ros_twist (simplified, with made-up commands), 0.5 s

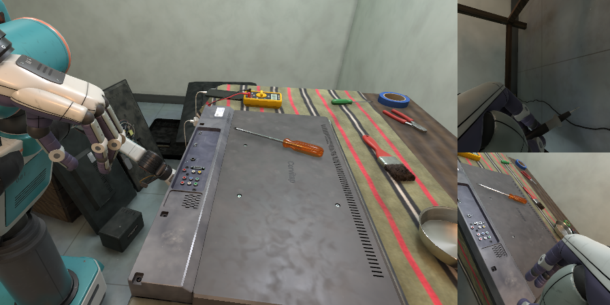R 449 -211 985, 0 0 -100, 91 42 0, 24, tips 15 28 122, 21 67 123, 4 68 123, -13 68 119, -27 69 108. L 426 386 389, 26 53 -81, -82 56 10, 0, tips 15 -42 120, 20 -58 122, 4 -52 121, -12 -50 118, -28 -54 107. Camera 647 -491 1193, -5 83 -55, 100 8 3

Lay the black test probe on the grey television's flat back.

right_twist: {linear: {x: 0.000, y: 0.000, z: 0.000}, angular: {x: 0.00, y: 0.00, z: 0.00}}
right_gripper: {position: 0.024}
right_thumb: {thumb_x: 0.000, thumb_y: 0.000, thumb_z: 0.000}
right_index: {index_x: 0.000, index_y: 0.000, index_z: 0.000}
right_middle: {middle_x: 0.000, middle_y: 0.000, middle_z: 0.000}
right_ring: {ring_x: 0.000, ring_y: 0.000, ring_z: 0.000}
right_little: {little_x: 0.000, little_y: 0.000, little_z: 0.000}
left_twist: {linear: {x: -0.041, y: -0.027, z: 0.146}, angular: {x: -0.50, y: 0.24, z: -0.40}}
left_gripper: {position: 0.000}
left_thumb: {thumb_x: 0.000, thumb_y: 0.000, thumb_z: 0.000}
left_index: {index_x: 0.000, index_y: 0.000, index_z: 0.000}
left_middle: {middle_x: 0.000, middle_y: 0.000, middle_z: 0.000}
left_ring: {ring_x: 0.000, ring_y: 0.000, ring_z: 0.000}
left_little: {little_x: 0.000, little_y: 0.000, little_z: 0.000}
